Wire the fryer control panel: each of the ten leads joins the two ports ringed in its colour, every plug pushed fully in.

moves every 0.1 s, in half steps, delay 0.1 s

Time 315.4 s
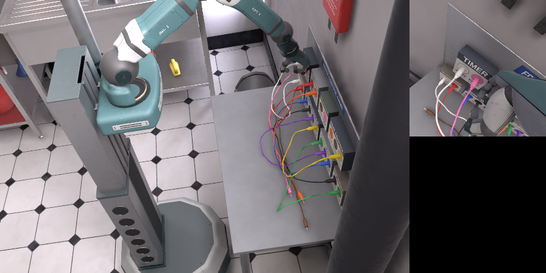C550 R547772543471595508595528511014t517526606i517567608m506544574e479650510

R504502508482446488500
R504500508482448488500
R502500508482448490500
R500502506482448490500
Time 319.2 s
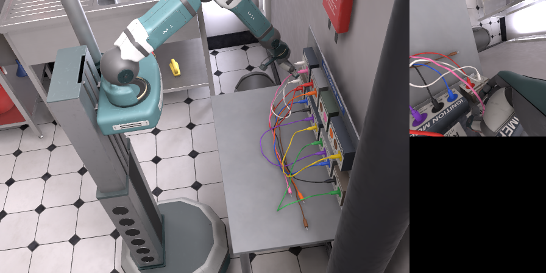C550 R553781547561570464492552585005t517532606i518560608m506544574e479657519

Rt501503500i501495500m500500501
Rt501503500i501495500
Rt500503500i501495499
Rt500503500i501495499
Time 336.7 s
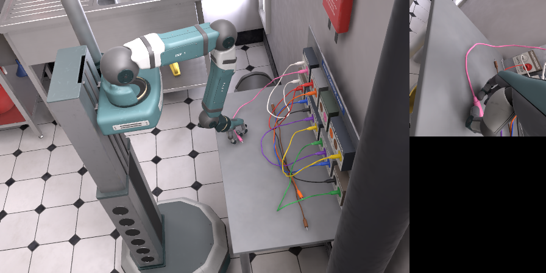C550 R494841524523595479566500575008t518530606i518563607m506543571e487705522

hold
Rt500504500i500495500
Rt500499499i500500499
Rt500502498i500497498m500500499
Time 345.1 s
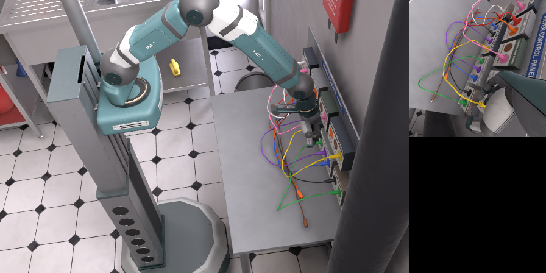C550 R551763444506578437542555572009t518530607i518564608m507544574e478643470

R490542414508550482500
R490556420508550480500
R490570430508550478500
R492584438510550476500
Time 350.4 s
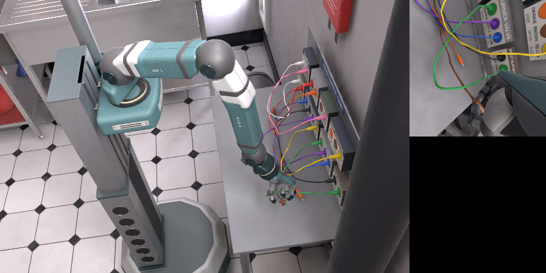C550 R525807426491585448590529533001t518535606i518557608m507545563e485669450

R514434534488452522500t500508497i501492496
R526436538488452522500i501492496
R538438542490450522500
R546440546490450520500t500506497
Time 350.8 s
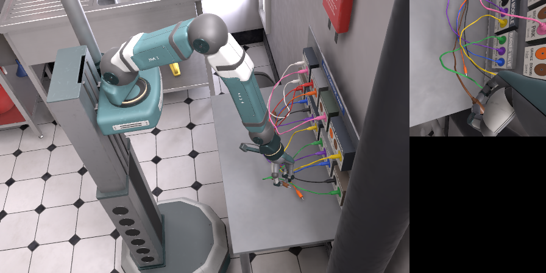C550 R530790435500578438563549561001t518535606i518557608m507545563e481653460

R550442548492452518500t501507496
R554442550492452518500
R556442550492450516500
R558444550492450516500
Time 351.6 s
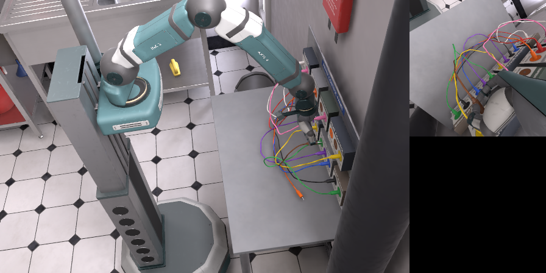C550 R554769455527574438499564577001t518535606i518557608m507545563e481648473

R540546512500490502500
R528546504500496500500
R514528502
Rt499505498i501494497
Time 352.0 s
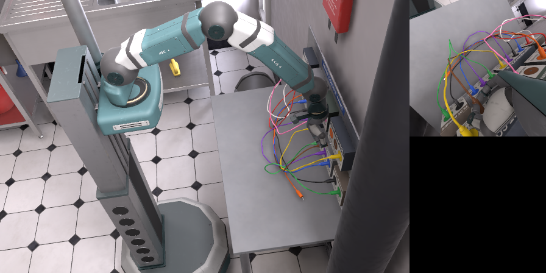C550 R562778457530574440492565576001t518535606i518557608m507545563e488659475

Rt499503499i501496498
R500498500m500500501
hold
hold
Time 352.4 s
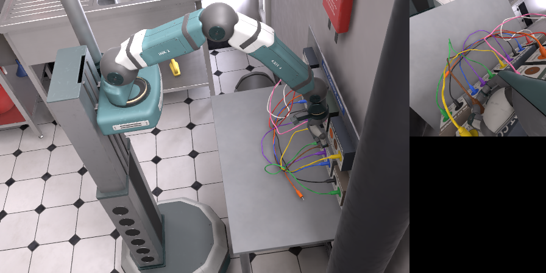C550 R562779457530574440493565576002t517534606i519557608m507545563e488660475

hold
R504500500500502500500
R510500498
R512498498500504498500
R512498500
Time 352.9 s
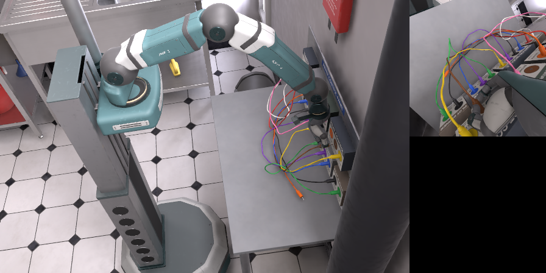C550 R563778457530574440493565576002t517534606i519557608m507545563e489660475

R510500502
R508500502
R506500500
R506500500498494492500
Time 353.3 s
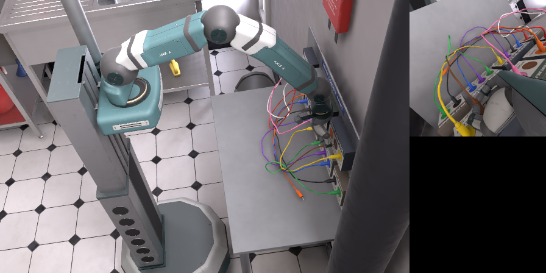C550 R565778457529574440495564576002t517534606i519557608m507545563e489662475

R504500500494486484500t500504498m500500501
R502500500492482480500t500505497i501494497m499500500
R502500500492482478500t500506497m500500499
R502498500490480478500t500507497i501493496
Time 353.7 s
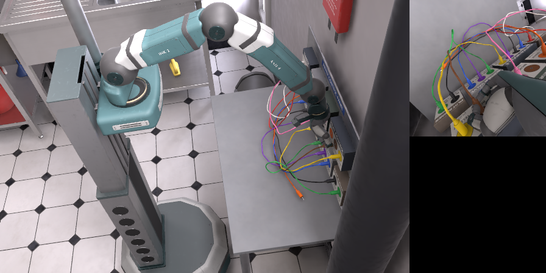C550 R566778457544567440495568573002t518535606i519557608m506545564e488658475

R500498502490480480500i501492496
R500498502492488486500t500508496
Ri502491495
R502498500
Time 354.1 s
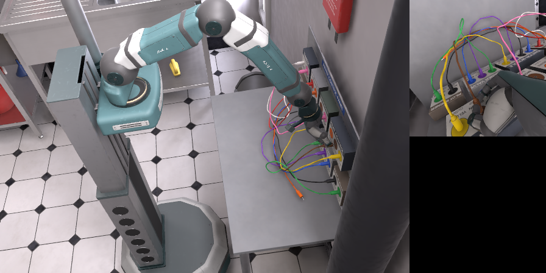C550 R567778457557558442496573569002t518535606i518558609m507545563e487656475

R502498500500500500500
hold
Rt501509496i501490494
R506500500500498502500t502517491i503483489m500500501
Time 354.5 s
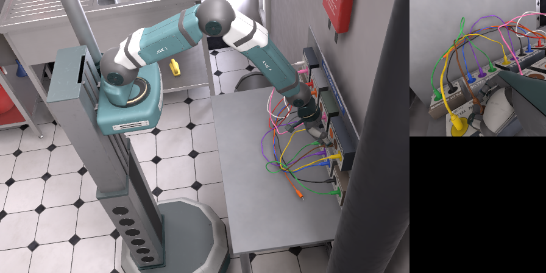C550 R567778457558557442496573568002t518535606i519558609m507545563e487656475

R510498500498494506500t503525483i505476481
R516496500498494506500t504527481i506475479
R514498500498494506500i506474479
R516496500498494506500m500500499
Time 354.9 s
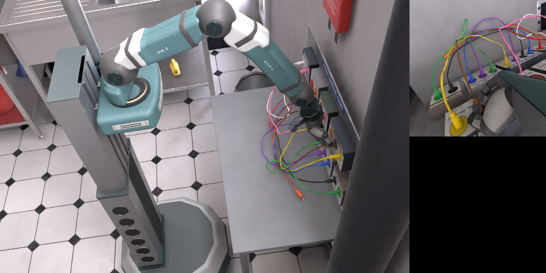C550 R568778457558559444490573567001t518535606i519558609m507545564e487657475

R520496500498496504500
R522496500498496504500i506474478
R520496500498496504500
R516494500
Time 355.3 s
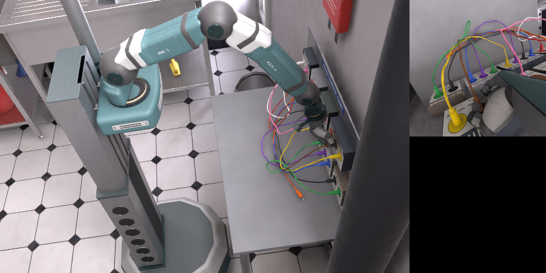C550 R570778457557561445485574566000t520537605i519558608m507545563e488659475

Rt501524483i506474479
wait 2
R512496500t500516490i503482489
R508496500500500500500t500503499i500496499
R504498500t500498500i500501500
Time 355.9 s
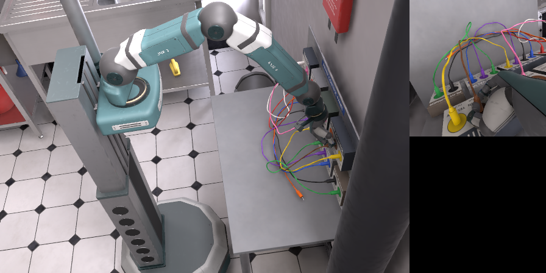C550 R570778457557561445484574566000t520537605i519558608m507545563e488659475

R502500498t500496500i500503500
R500502498t499494500i500506499m500500502
R496502498t499497501i500501499m500499504
R488502496500500496500t498496501i499504499m500499506
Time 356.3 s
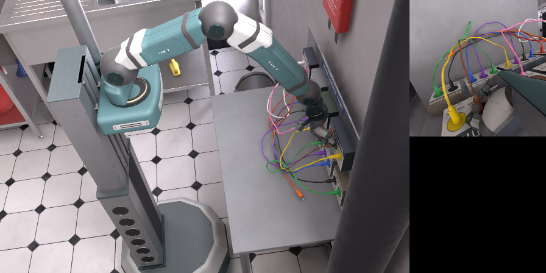C550 R570778457557561445484574566007t520532605i519563608m507545564e488659475

R478504494498502490500i499502500m500499507
R474506492498502488500t498498500m500500506
R476506492498502490500m500500504
R478508494498502492500m500500503
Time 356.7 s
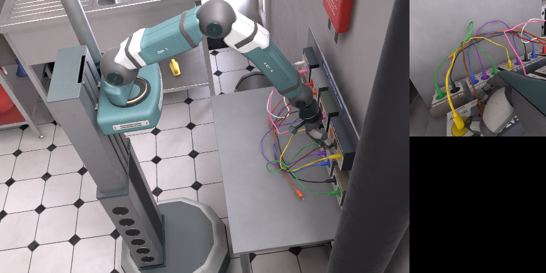C550 R566779456561557444489575565010t518529606i518565608m507543571e487656475

R480508494498502492500
R488506496
R496502500500500498500
hold
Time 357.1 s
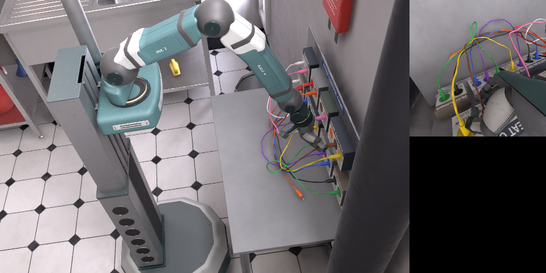C550 R562780454563553443494576565010t518529606i518565608m507543574e486655474

hold
Rt500504501i500495500
R498498500
R482498498t500504500i501495499
R464500496500502500500i501494500
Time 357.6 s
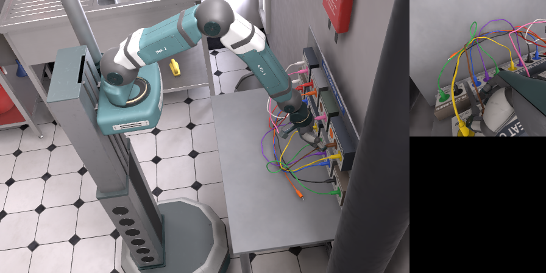C550 R562780455563553443494576565006t518532607i518562608m507543574e486655474

R454500494500504500500t500502500
R448502492502506500500t500502500i500495500
R444506486502510500500t500502500i501494499
R438510482504514500500t500503500i501494499
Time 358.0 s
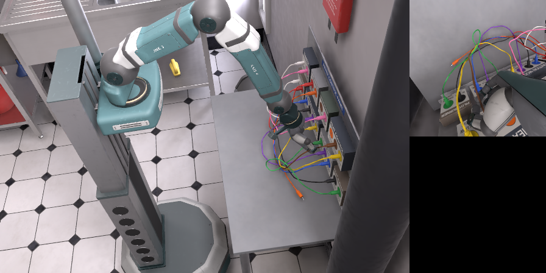C550 R553780454562553442496576565000t518535607i519556609m507543574e484651473

R434512476506520500500t500503500i501495499
R430516472508524500500t500503500i500495499
R428520468510528498500t500504500i500496499
R428520468510530498500t500505500
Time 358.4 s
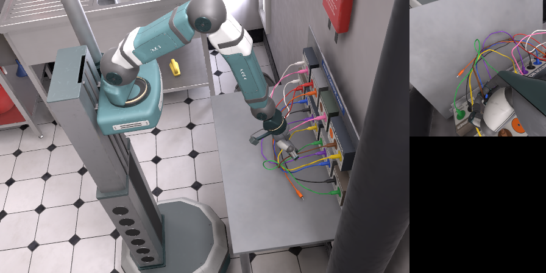C550 R539783449554556437505573568000t518538607i519550608m507543574e482649470

R430520468510530498500t500505499
R432522470510530498500t500506499
R432528470510530498500t501506499
R434532468510530498500t501507499i501497498
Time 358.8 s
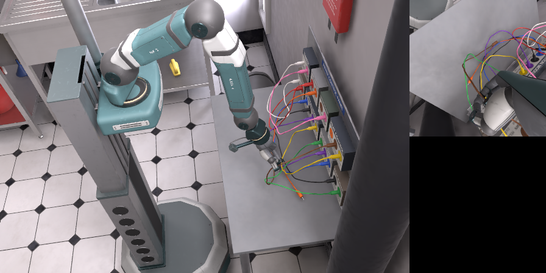C550 R521788441537561430525566571000t517540608i519551609m507543574e480650462

R436534468510532496500t501502498i501498498
R436536468510534496500t501505496i501495496m499500499
R436540472510534496500t501506495i501493495m500500497
R438546478510532496500
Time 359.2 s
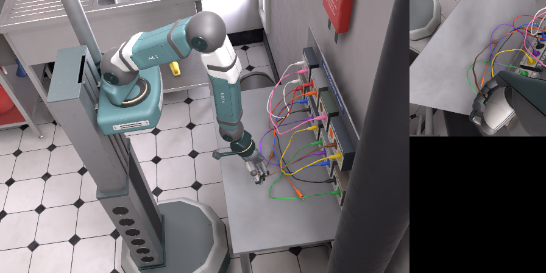C550 R509795435523564427542561567000t517541608i519552609m507544574e481654456

R440550488510532496500m500500497
R446550498510528496500m500500497
R466532502506516498500m500500497
R486512502m500500497
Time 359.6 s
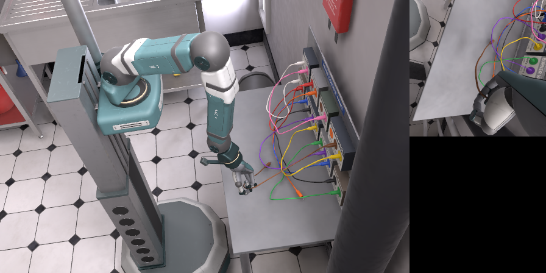C550 R496806433508570429559554560000t517541607i519551608m507544571e482663449

R498502502500500500500m500500497
Rm500500497
Rm500500497
R500500498m500500497
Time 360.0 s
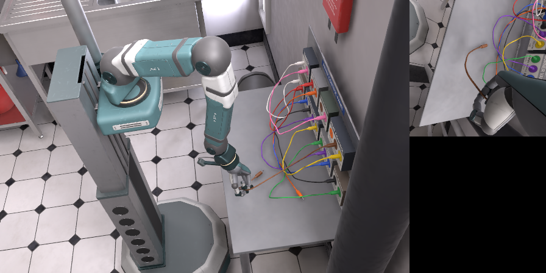C550 R494807433507570429561553559000t517541607i519551608m507545567e483665448

Rm500500497
R500500500
Rm500500498
hold
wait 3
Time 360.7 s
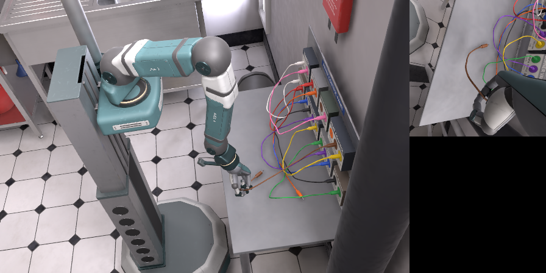C550 R494807433507570429561553559000t517541607i519551608m507545563e483665448

hold
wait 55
R506482496496490502500
R512460490490480504500
R516446486486474506500
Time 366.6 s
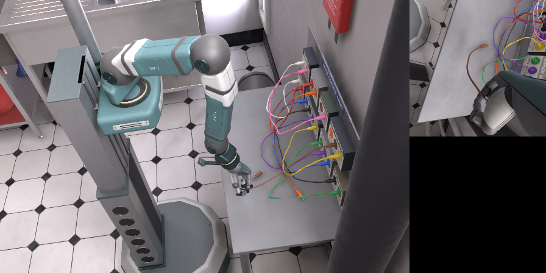C550 R495804432510569428557555561000t517541607i519551608m507545563e482664448

R518438482484470508500
R520434482484468508500
R520434486484466508500
R522436490484466508500
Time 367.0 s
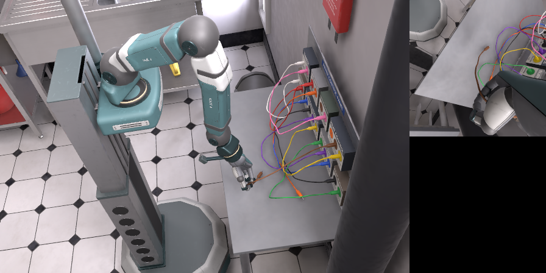C550 R500790429524561424539565565000t517541607i519551608m507545563e477651451

R522436492486468508500
R522436496486468508500
R522438500486468506500
R522440502486470506500
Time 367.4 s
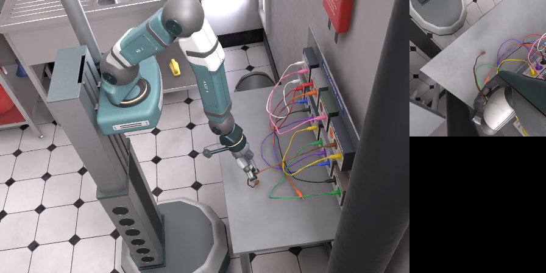C550 R505776428539554426518574564000t517541607i519551608m507545563e469639456

R522442502488472506500
R520452502490476506500
R516464502492480504500
R508478500
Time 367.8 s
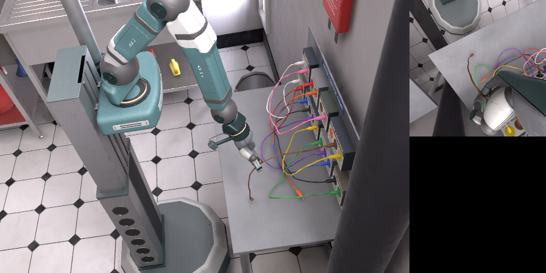C550 R511764429552550431501581559000t517541607i519551608m507545563e461629461

R502492500498496500500
hold
hold
hold
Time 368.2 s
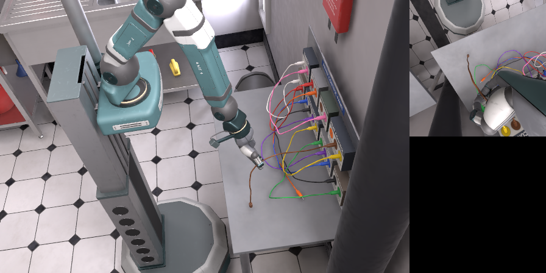C550 R511763429554549432500581558000t517541607i519551608m507545563e460629462

hold
hold
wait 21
R498508526502498498500
R494516552504496498500
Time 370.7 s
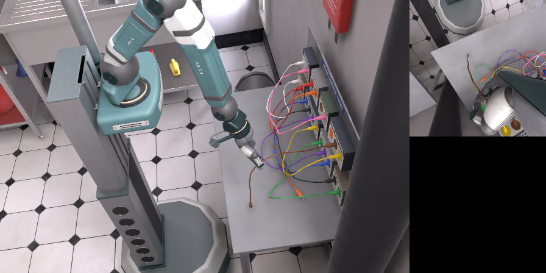C550 R511763429554549432500581558000t517541607i519551608m507545563e460629462

R492524568506494498500
R494528574506494498500
R494532574508496498500
R494538572510498498500
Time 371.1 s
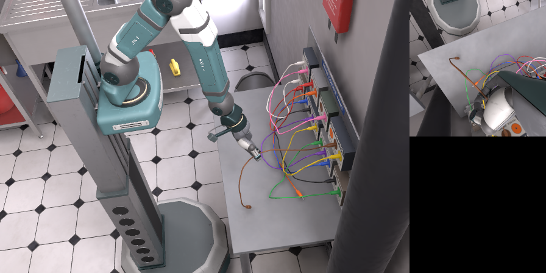C550 R510768444557551436499579562000t517541607i519551608m507545562e466632468

R492544570510502498500
R492548568512504498500
R494552564514508498500
R494556560514510498500
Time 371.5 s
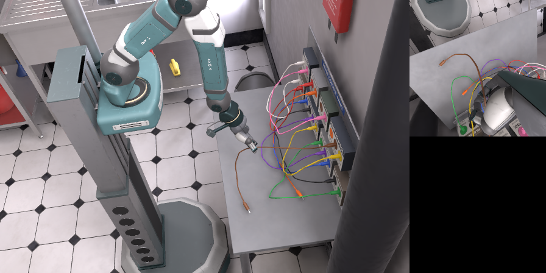C550 R508777457557555439501574567000t517541607i519551608m507545562e473637473

R494560558516512498500
R494562554516516498500
R492564550518518498500
R492564546518522500500
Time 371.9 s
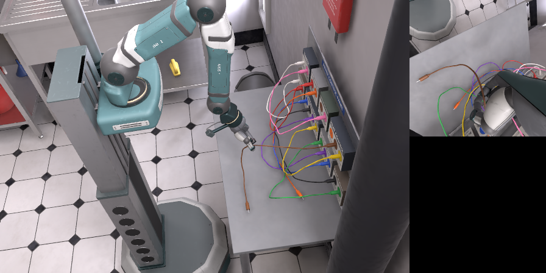C550 R507790468552561440509566575000t517541607i519551608m507545562e483649479

R492566544520524500500
R492568542520526500500
R492568540520526500500
R492566538520526500500
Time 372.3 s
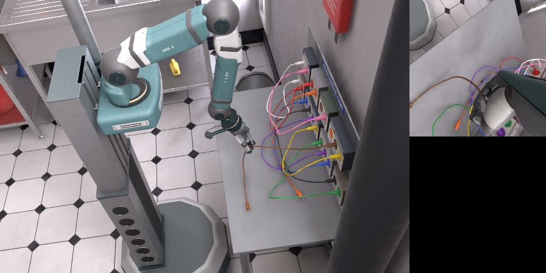C550 R504807478539570441526553581000t517541607i519551608m507545562e492667487

R492556534516522502500
R494540526512516502500t501506497
R496522516t500500499i500500498m500499503
R500506508502502500500t500488500i499513500m499498507
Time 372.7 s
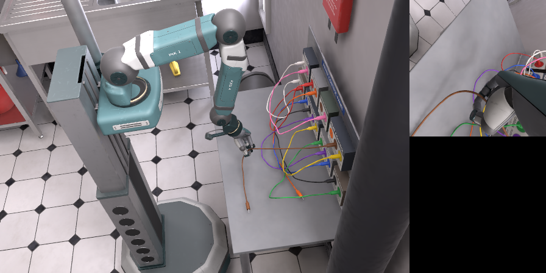C550 R503818484530577443537545581000t517541607i519551608m507545562e494676490

Rt499483499i497521500m499498508
Rt500483501i498520500m500500508
Rt500488501i498514499m500501506
Rt500494500i499509499m500501505
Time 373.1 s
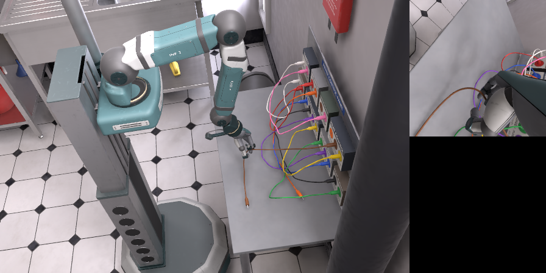C550 R503819485530577444538544581015t516526607i517570608m506543571e494676491

Rt500498499i500502499m500500502
Ri500497500
Rm500500499
hold
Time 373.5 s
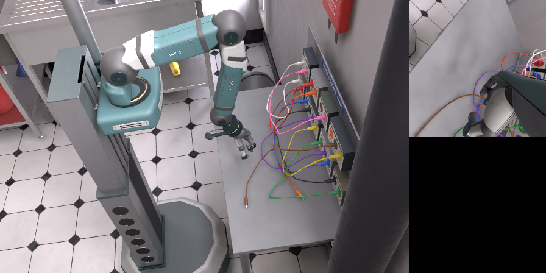C550 R503819485530577444538544581024t517521606i516576607m506544575e494676491

hold
hold
hold
hold
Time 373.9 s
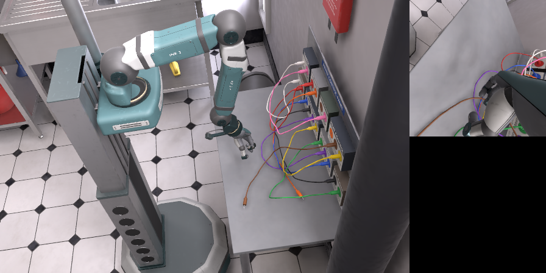C550 R503819485530577444538544581023t517521606i516574607m506544575e494676491

hold
hold
hold
hold
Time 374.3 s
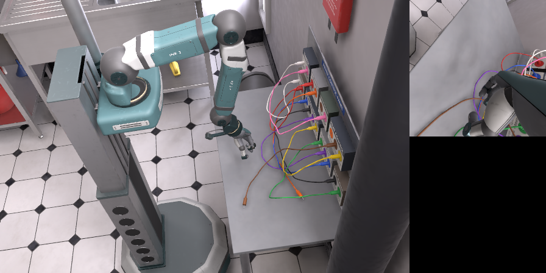C550 R503819485530577444538544581023t517521606i516574607m506544575e494676491

hold
hold
hold
hold
